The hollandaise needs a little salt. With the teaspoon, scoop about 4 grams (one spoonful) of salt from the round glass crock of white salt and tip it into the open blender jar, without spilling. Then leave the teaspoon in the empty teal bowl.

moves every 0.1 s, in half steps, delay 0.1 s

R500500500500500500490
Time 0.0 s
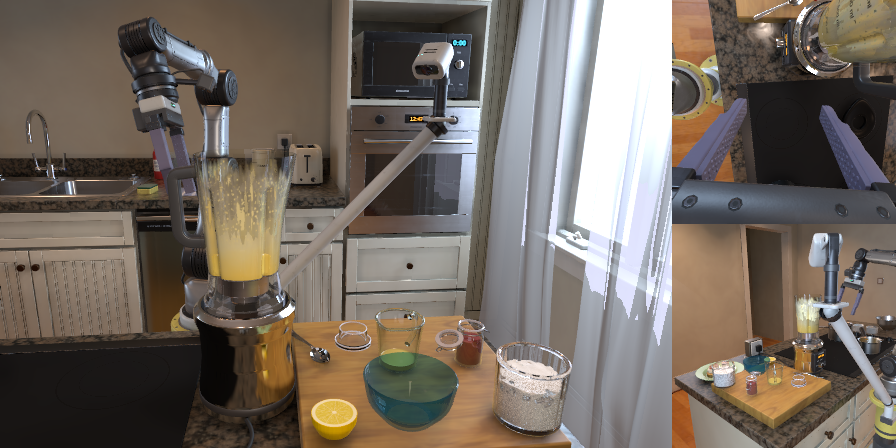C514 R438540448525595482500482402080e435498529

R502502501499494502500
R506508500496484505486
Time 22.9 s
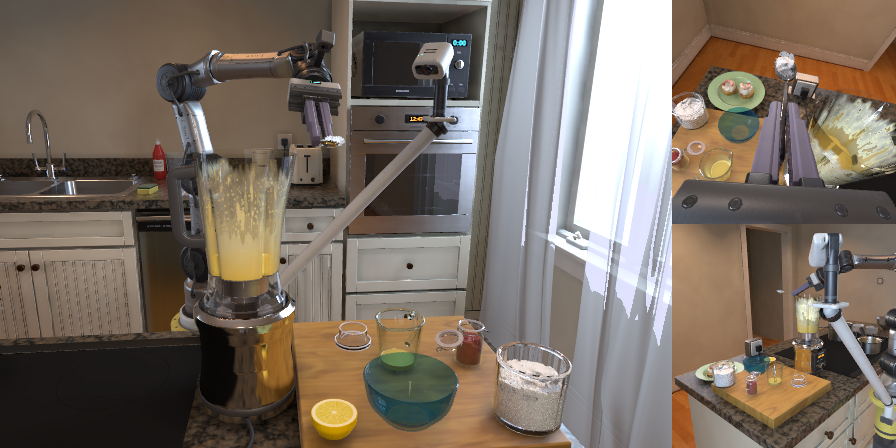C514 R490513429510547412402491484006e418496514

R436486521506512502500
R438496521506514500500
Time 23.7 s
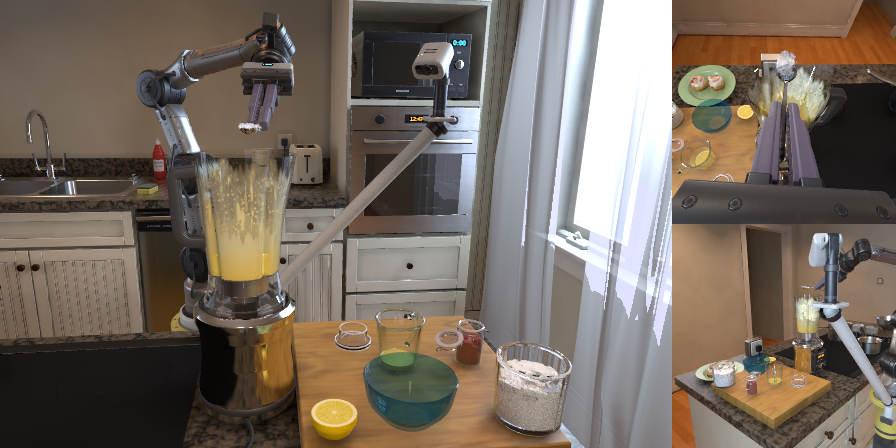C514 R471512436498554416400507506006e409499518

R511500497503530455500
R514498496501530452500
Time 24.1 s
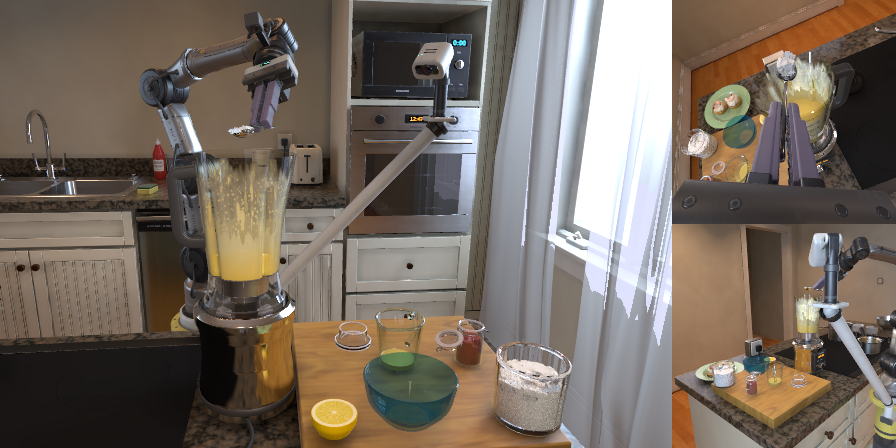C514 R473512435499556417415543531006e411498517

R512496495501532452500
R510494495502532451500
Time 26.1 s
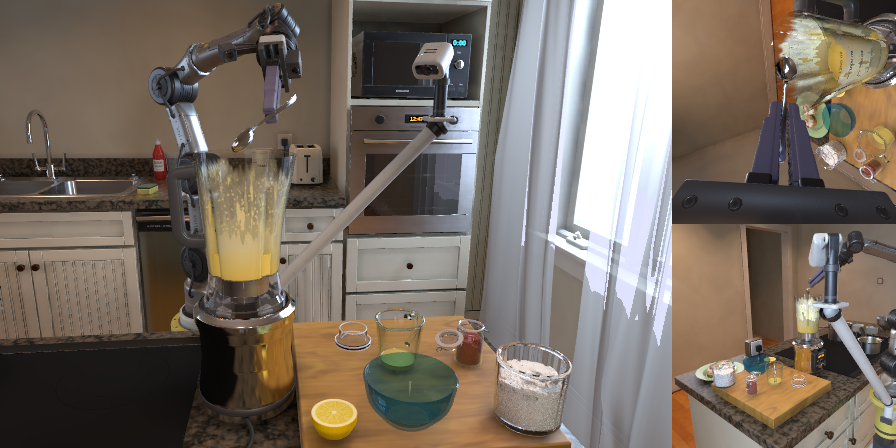C514 R476508431503558419507581558006e415498517

hold
hold
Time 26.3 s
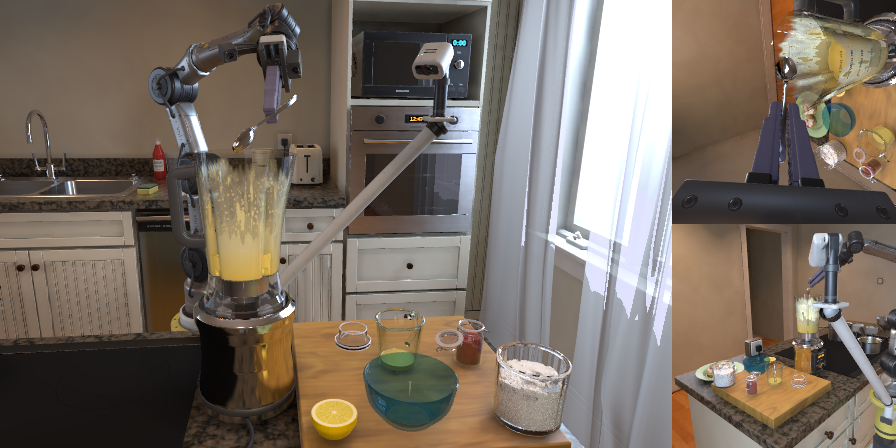C514 R477508431504558419507581558006e415498517

hold
hold
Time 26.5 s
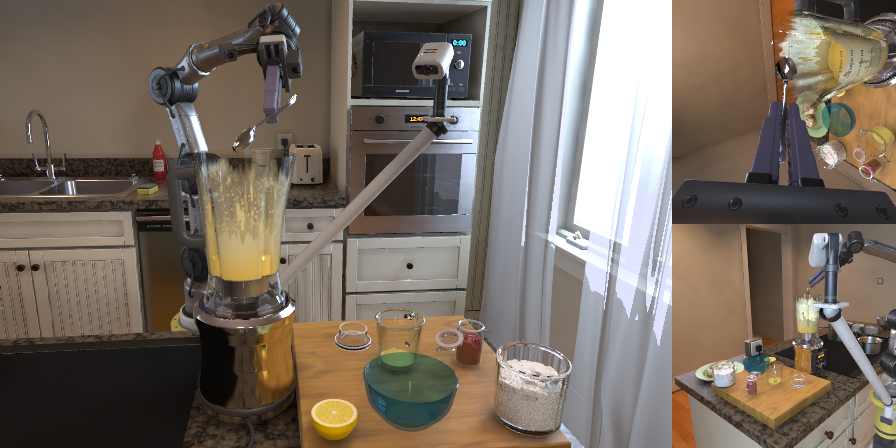C514 R477508431504558419507581558006e415498517

hold
hold
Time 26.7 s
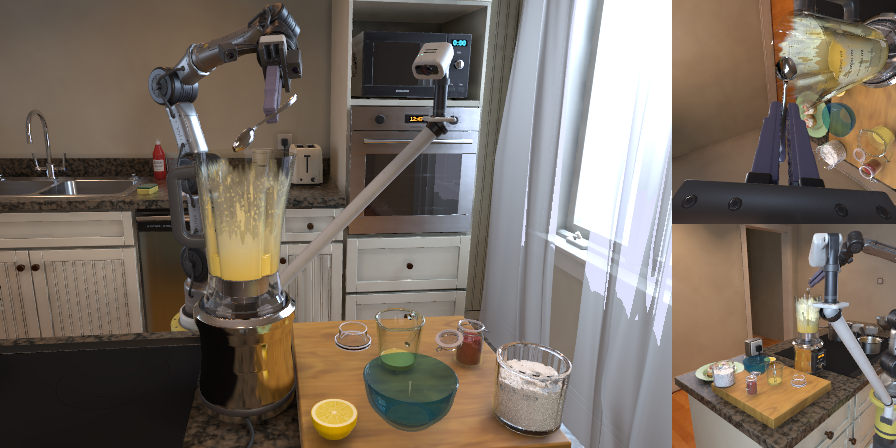C514 R477508431504558419507581558006e415498517

hold
R500496500501496504500
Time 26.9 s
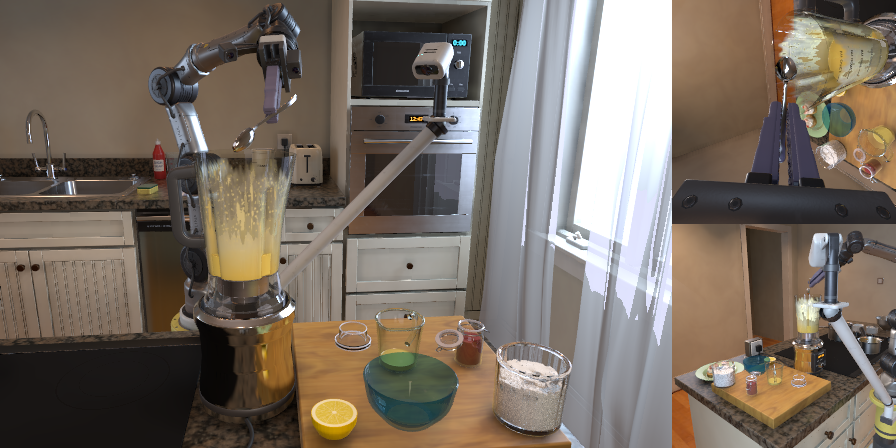C514 R477508431504558419507581558006e415498517

R504490501502490509500
R510486501502484513500
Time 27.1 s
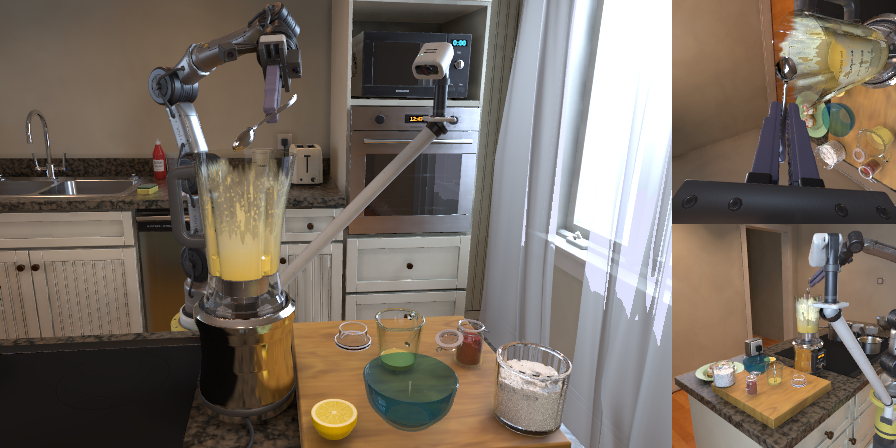C514 R477507432504558419503581558006e416497517

R517484499505476518500
R526488497505468526500
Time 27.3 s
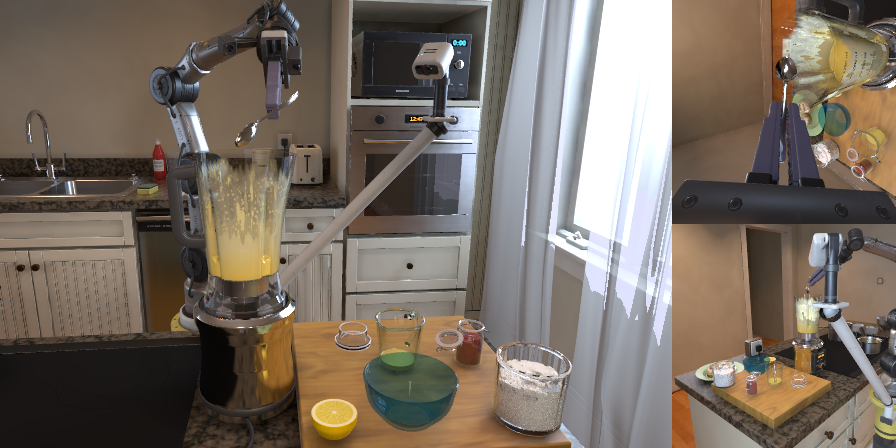C514 R478505432507560420495580559006e418497516

R535492496506464531500
R545502494508462531500
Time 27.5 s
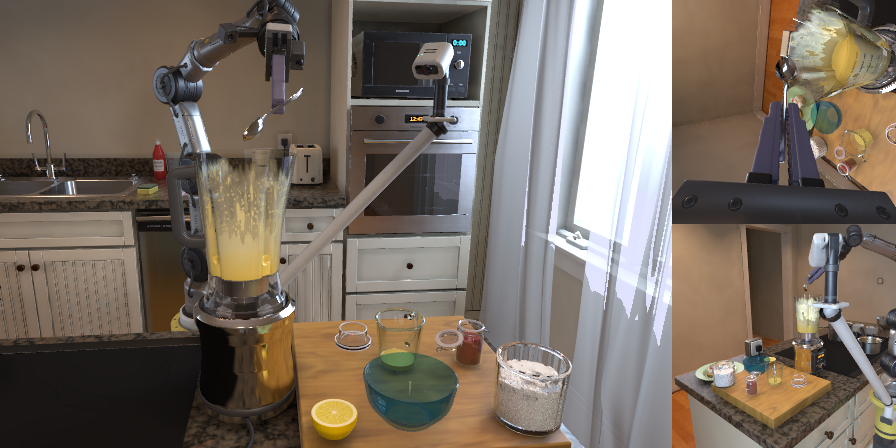C514 R481504431510562422478577559006e421497514

R550510492508460531500
R551520488505460533500
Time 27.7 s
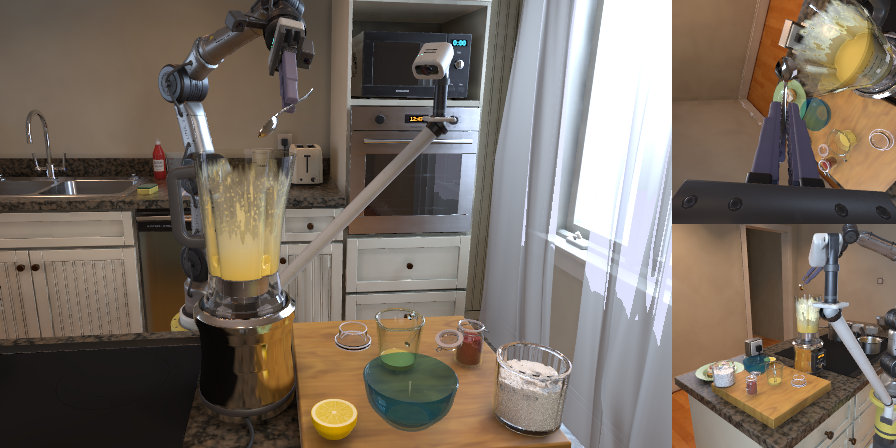C514 R487505431513566426461572557006e425496512

R550530485505462533500
R547544482506464531500
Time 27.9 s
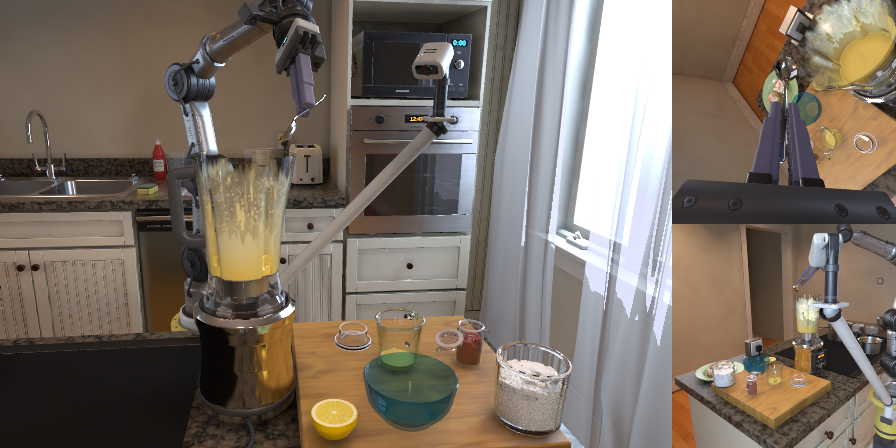C514 R492507429516570430444565552006e429495509

R544558479506464529500
R540574476505466526500
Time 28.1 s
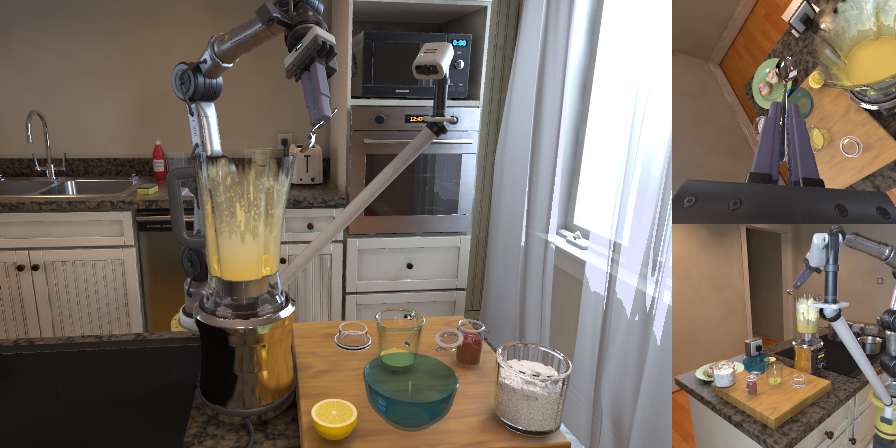C514 R497513427517573434430556545006e433495506

R538584476505468526500
R539588474505468526500
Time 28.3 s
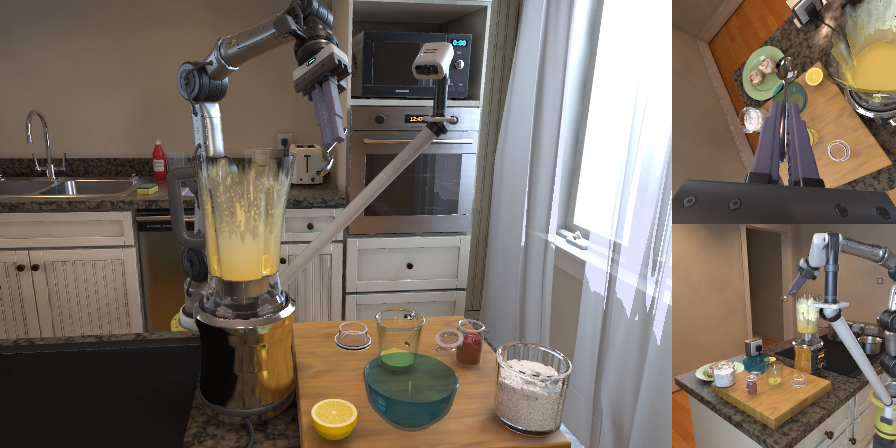C514 R502521424517576437420548536006e436495504

R539588474505468526500
R538586471505468526500
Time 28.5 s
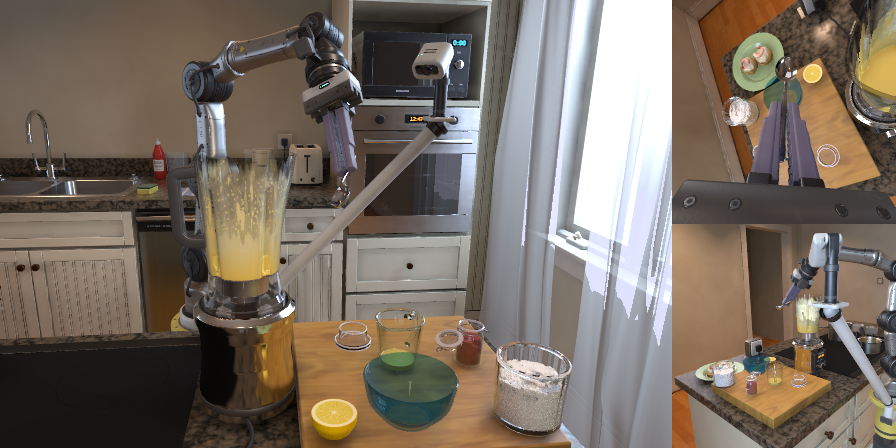C514 R507533421516580442410536524006e440495501

R538586471507468527500
R538584469507468527500
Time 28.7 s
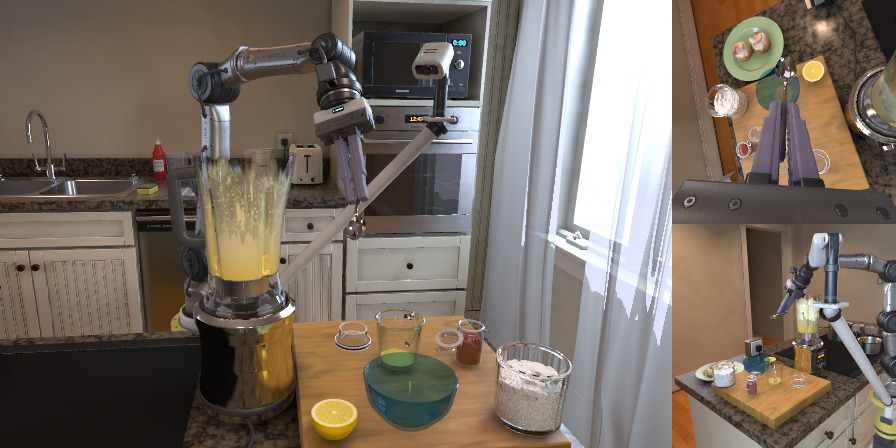C514 R511543417515583446404526513006e445496497

R539584468505468526500
R539584468505468526500
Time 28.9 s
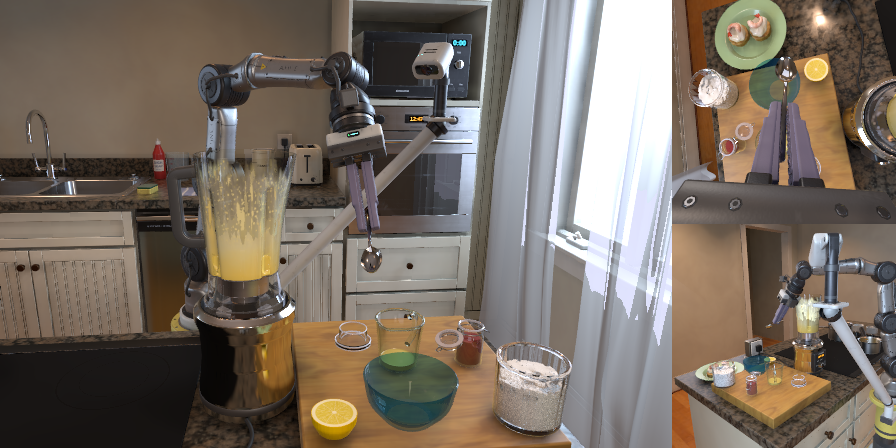C514 R514550415513585449402518505006e451498491

R538580469505468524500
R535570473504472522500
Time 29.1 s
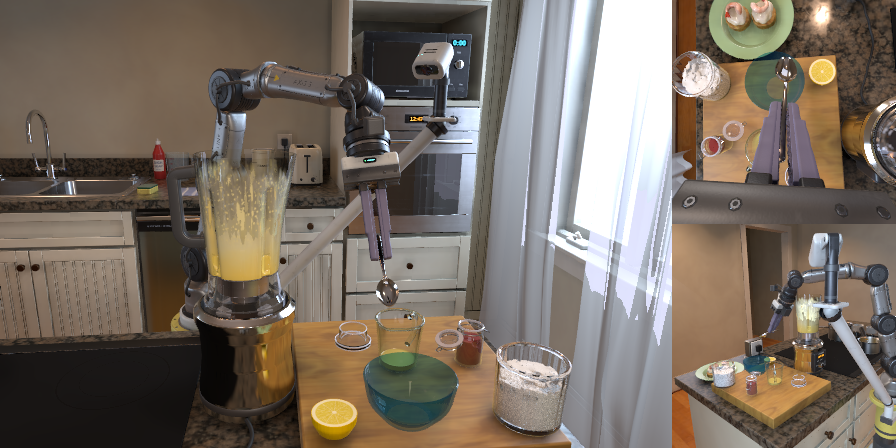C514 R520562410510588453401506490006e457501486

R528556477503478518500
R519540485503484511500
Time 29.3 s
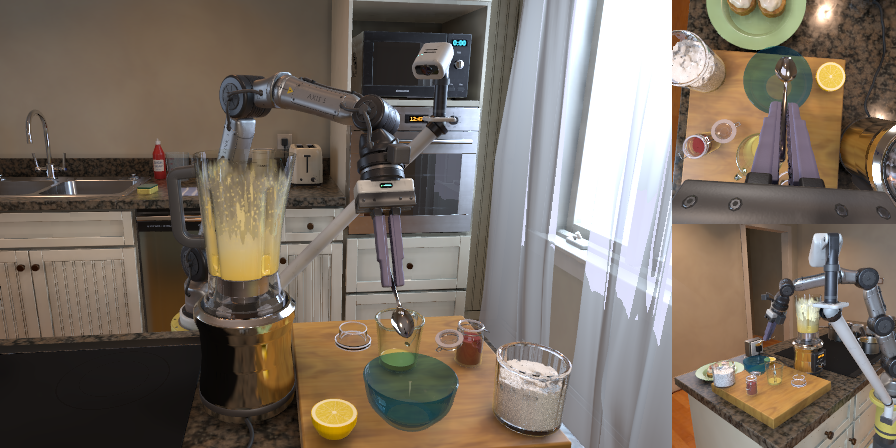C514 R522567408508589454401500483006e462504482

R513524491500490506500
R507510496499496504500
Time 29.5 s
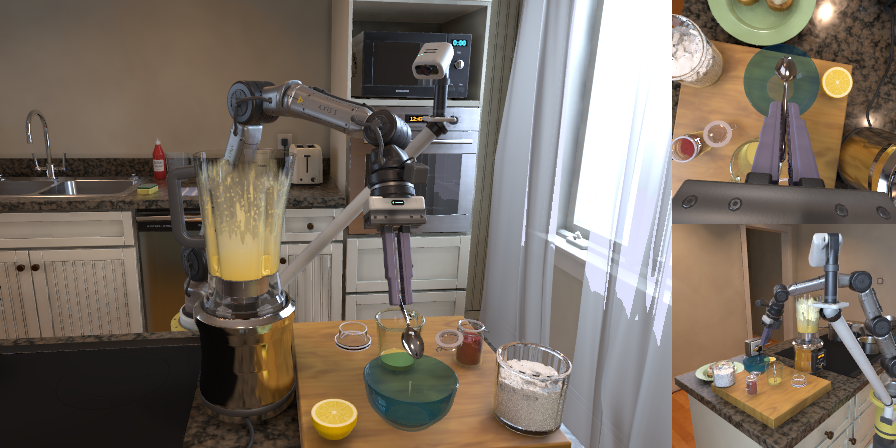C514 R524571407507589456403497478006e464505480

hold
hold
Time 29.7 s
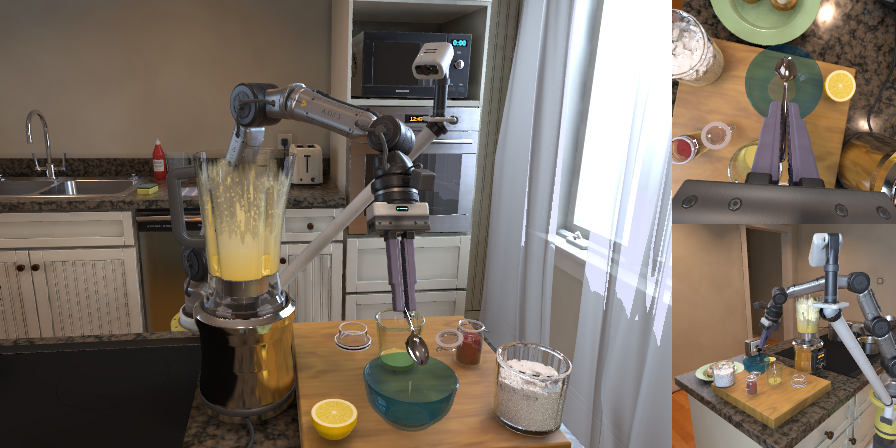C514 R525571407506589455403495477006e465505480

hold
R499506498502500501500
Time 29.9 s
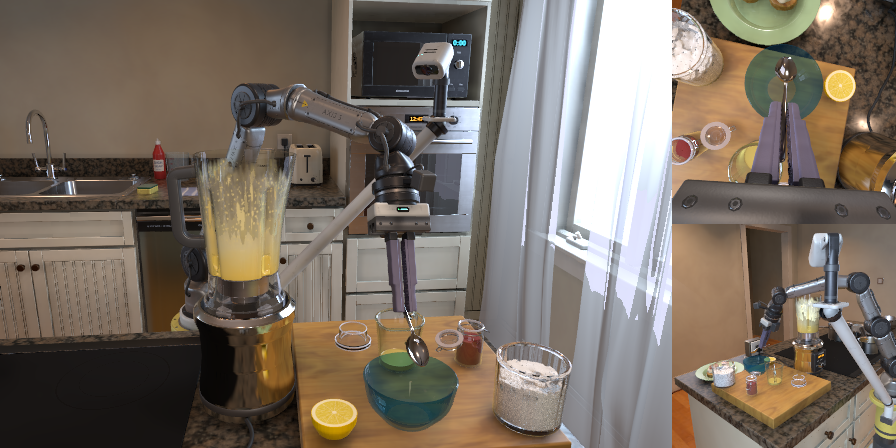C514 R525571407506589455403495477006e465505480

R499516498506500502500
R499530498508500500500
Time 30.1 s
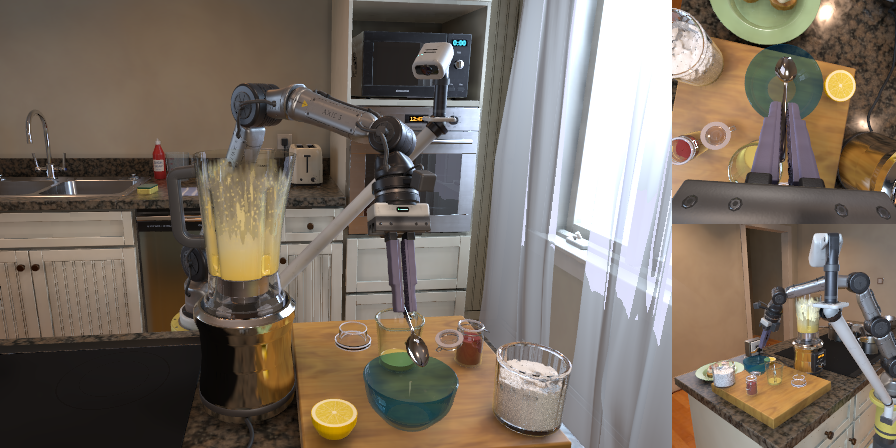C514 R525572406506590457403495477006e465506479

R499540496510500501500
R497548495512500503500
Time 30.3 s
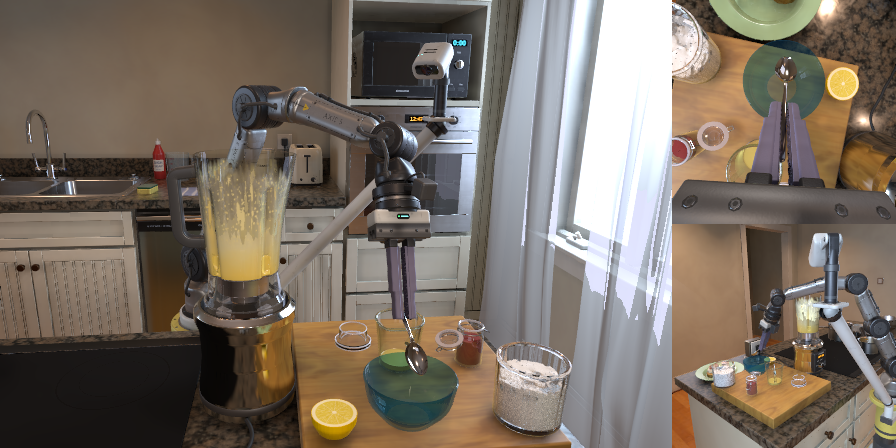C514 R524576406506591460403496476006e467507477

R497550495512500503500
R499544496510500503500
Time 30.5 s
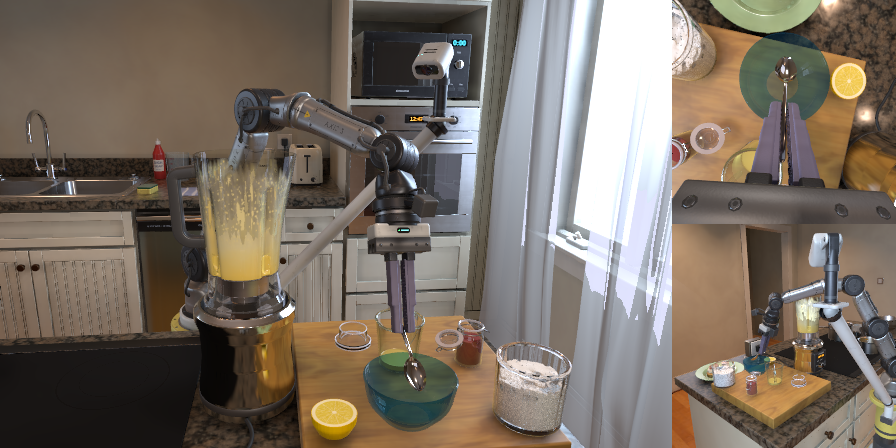C514 R524582405504593464403495476006e468509475

R501536498508500500500
R498526499
